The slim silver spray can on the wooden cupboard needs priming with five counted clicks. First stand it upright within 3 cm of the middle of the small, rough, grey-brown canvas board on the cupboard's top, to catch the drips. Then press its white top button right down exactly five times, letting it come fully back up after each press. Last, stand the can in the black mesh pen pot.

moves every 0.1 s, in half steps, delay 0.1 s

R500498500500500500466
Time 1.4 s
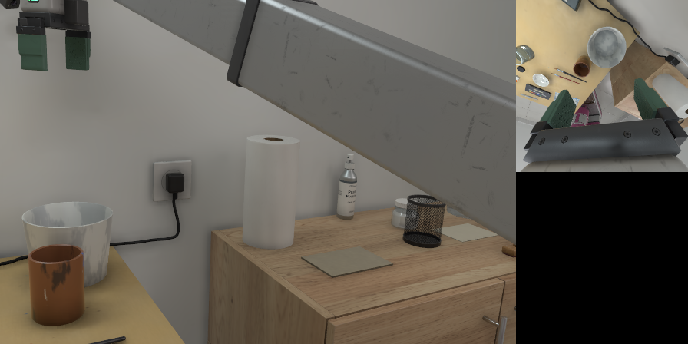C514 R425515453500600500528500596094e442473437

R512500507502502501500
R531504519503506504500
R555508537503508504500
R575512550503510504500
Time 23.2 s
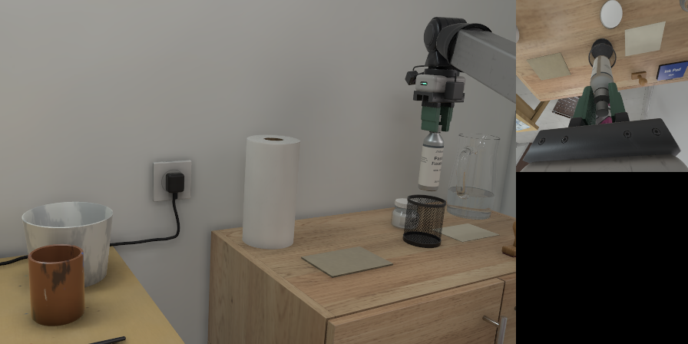C514 R598539522500600500587500549023e600496497

R498536499
R500560500
R500574500
R500582500
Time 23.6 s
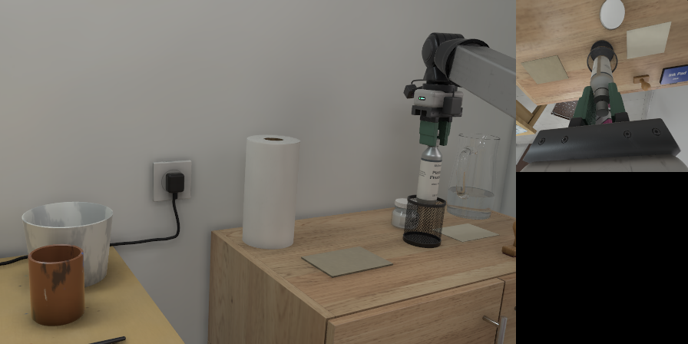C514 R598549522500600500587500549023e601503497

R500578500
R500560500
R498544499
R498528499
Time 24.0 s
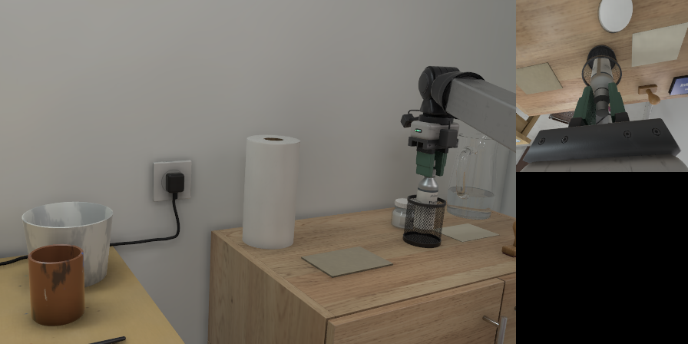C514 R599565522500600500587500549023e601518497

R498522499
hold
R499500497
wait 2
R500500500500500500527
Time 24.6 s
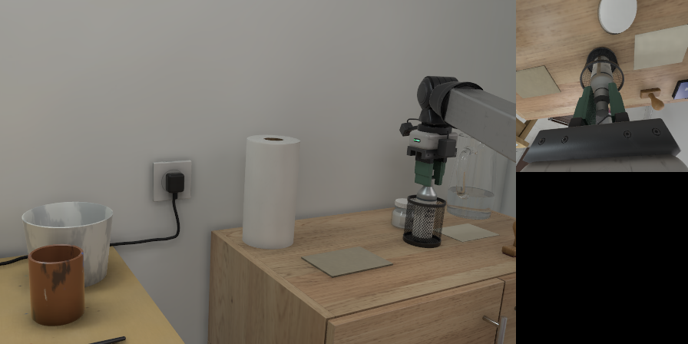C514 R598569522500600500587500549023e601523497

hold
hold
hold
hold
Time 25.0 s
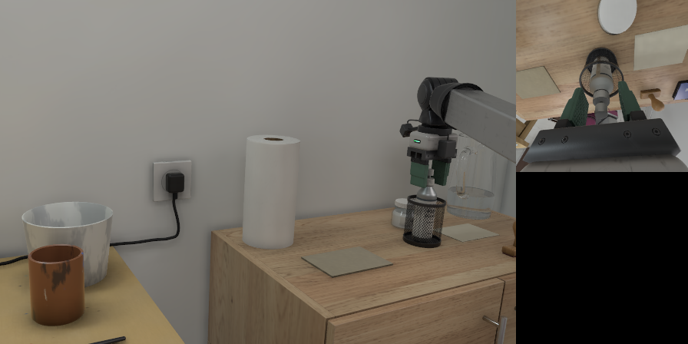C514 R599569522500600500587500549050e601524498

hold
R499484497500500500540
R499464497500500500540
R499438497500500500515
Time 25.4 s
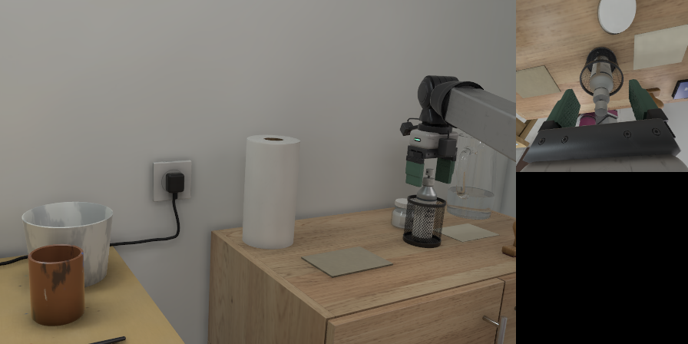C514 R599567522500600500587500549090e601523497

R498418499
R498404499
R498402499
R498414499
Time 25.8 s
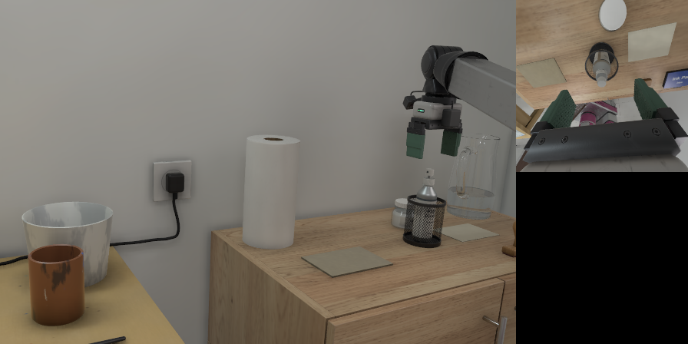C514 R599551522500600500587500549094e601509498

R499434497
R499458497
hold
R498494499
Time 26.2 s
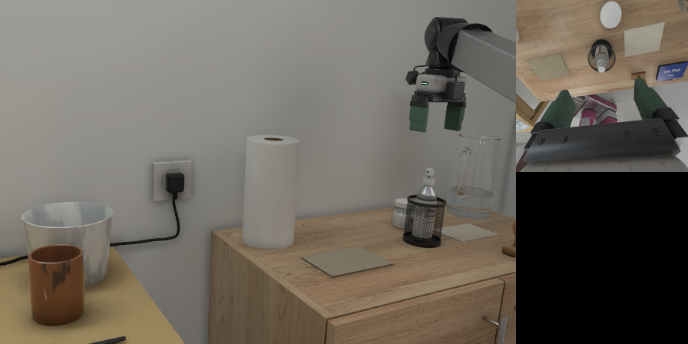C514 R599539522500600500587500549094e601496498

hold
hold
hold
hold
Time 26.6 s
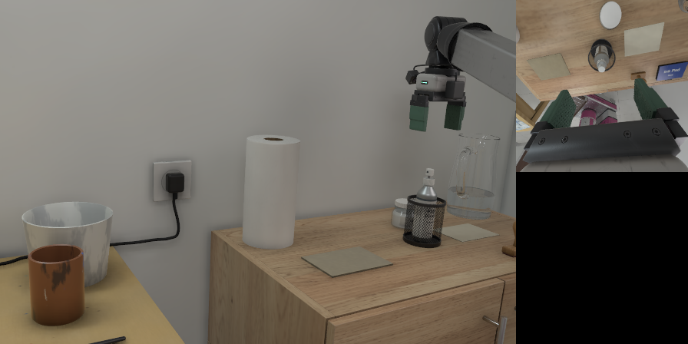C514 R599539522500600500587500549094e601496498

hold
hold
hold
hold
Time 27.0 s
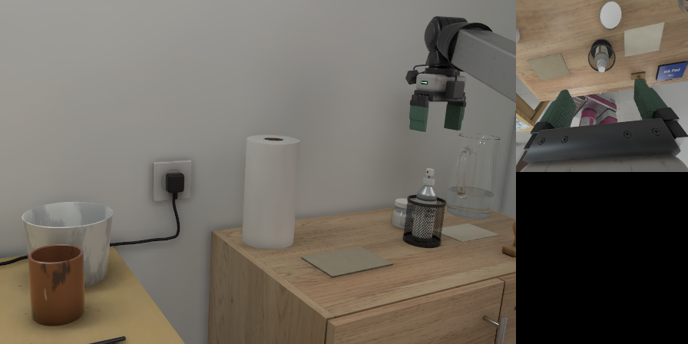C514 R599539522500600500587500549094e601496498

done
